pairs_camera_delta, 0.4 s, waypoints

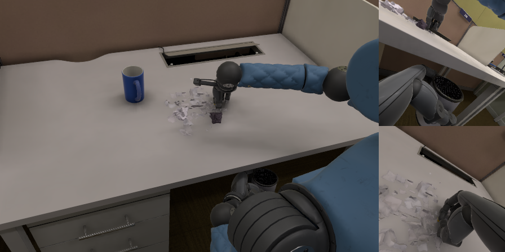R 97 -75 1116, -6 74 67, 12 -67 74, 0, tips 17 40 108, 24 50 109, 6 44 75, -13 40 67. L 229 176 990, 86 12 50, 32 65 -69, 69, tips 17 -1 124, 27 -89 126, 6 -84 125, -16 -84 121. Camera 1449, 5 -74 -67

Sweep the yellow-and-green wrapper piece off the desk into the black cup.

R: position x=+1 y=+2 z=+2 rotation rx=-0.1 ry=+0.1 rz=-0.2 thumb thumb_x=+1 thumb_y=+5 thumb_z=-2 index index_x=-1 index_y=-4 index_z=-2 middle middle_x=+0 middle_y=+0 middle_z=-2 ring ring_x=+0 ring_y=+0 ring_z=-3 | L: position x=+0 y=+0 z=+0 grip=-15 thumb thumb_x=+0 thumb_y=-11 thumb_z=+1 index index_x=+1 index_y=+1 index_z=+0 middle middle_x=+0 middle_y=+10 middle_z=-1 ring ring_x=+0 ring_y=+1 ring_z=+0
